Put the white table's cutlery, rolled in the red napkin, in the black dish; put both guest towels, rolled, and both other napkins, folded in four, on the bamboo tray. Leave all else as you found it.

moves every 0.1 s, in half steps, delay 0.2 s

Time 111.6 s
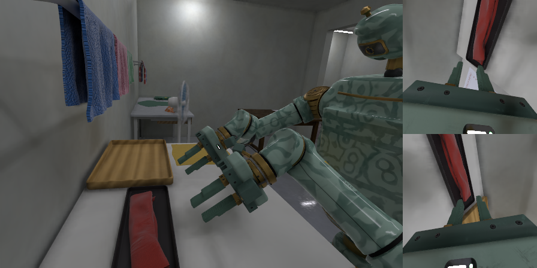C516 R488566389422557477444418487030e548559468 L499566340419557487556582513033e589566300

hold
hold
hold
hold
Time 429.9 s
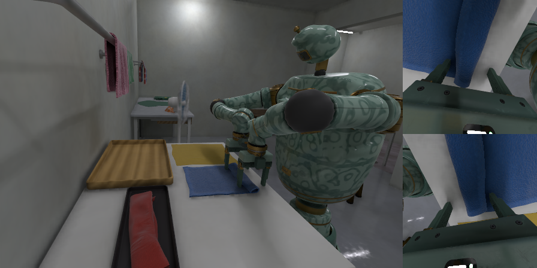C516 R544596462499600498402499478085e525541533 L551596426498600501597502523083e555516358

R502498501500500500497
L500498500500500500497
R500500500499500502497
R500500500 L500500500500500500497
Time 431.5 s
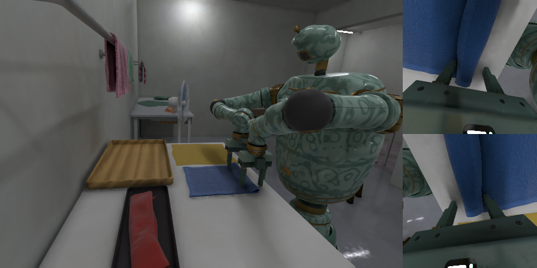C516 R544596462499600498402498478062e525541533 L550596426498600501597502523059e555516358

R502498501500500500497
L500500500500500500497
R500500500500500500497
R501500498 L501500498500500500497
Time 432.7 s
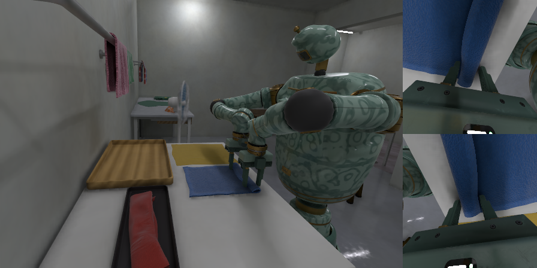C516 R544596462499600498402498478044e525541533 L551596427498600501597502523041e555516358

R500498500500500500497
L502498501500500500497
R502500501500500500497
R502500501 L500500500500500500497
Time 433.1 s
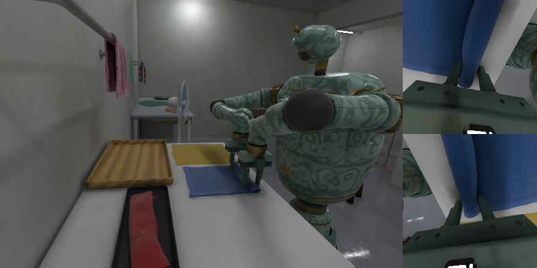C516 R544596462499600498402498478038e525540533 L551596427498600501597502523035e555516358

R500500500500500500497
L501500498500500500497
R503498499500500500497
R503498499 L502498501500500500497
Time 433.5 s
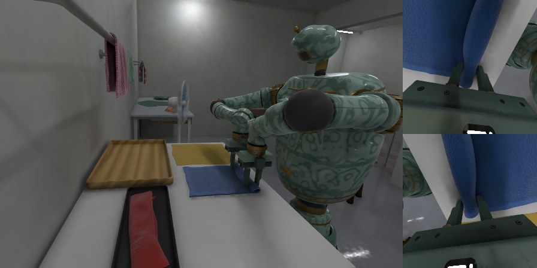C516 R543596462499600498402499478032e525541533 L550596426498600501597502523029e555516358

R500500500500500500497
R500500500 L500500500500500500497
R502498501500500500497 L500500500
L500500500500500500497
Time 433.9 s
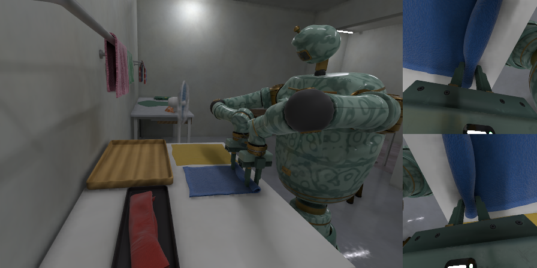C516 R544596462499600498402499478026e525541533 L551596426498600501597502523023e555516358

R500500500500500500497 L502498501
R500500500 L502498501500500500497
R500500500500500500497
L500500500499500502497
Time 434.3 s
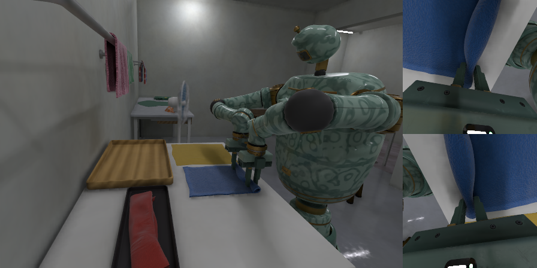C516 R544596462499600498402499478020e525541533 L551596427498600501597502523017e555516358

R502498501500500500497
L501500498500500500497
R500500500499500502497
L502498501500500500497
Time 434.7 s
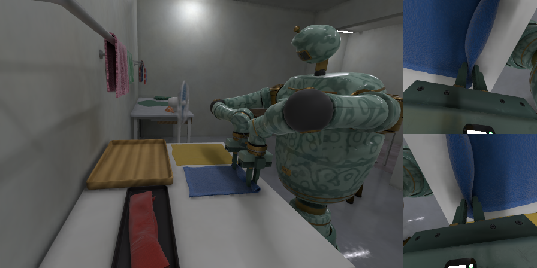C516 R544596462499600498402499478015e525540533 L550596426498600501597502523011e555516358

R502500501500500500497 L502498501
L500500500500500500497
R500498500500500500497 L500500500
hold
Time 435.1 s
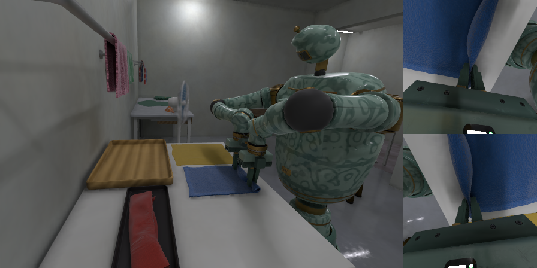C516 R544596462499600498402498478008e525541533 L551596426498600501597502523005e555516358

hold
hold
R500496500503500495500 L501496498501500494508
R500492500503500486508 L500492500503500486500
R498488499504500480500 L498486499504500480500
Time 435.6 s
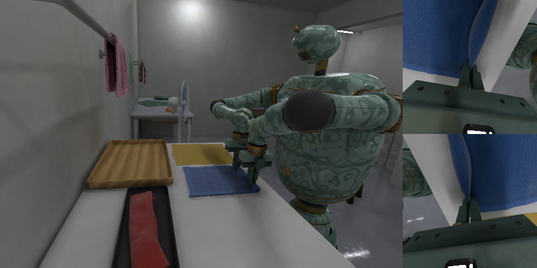C516 R544596462499600498402499478005e525540533 L551596426498600501597501523005e555516358

R496484498505500473500e497494496 L498484499505500473500
R496484498506500472500e498496495 L498484499506500472500
R496486500506500472500 L497486501507500470500
R496488500506500472500 L496490500507500470500
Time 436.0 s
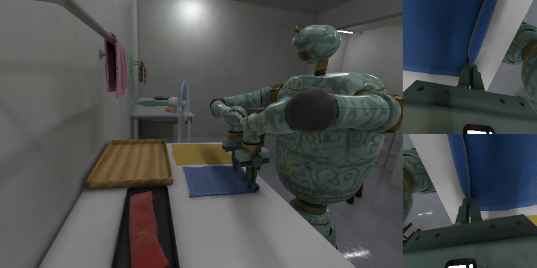C516 R543593462516599502404516478006e524539532 L550593426515599505596484522006e556516356

R494492499506500469500 L494492499506500472500
R492496498506500469500 L492496498506500472500
R492500498506500472500 L492500498506500472500
R489506499507500474500 L490504497506500472500
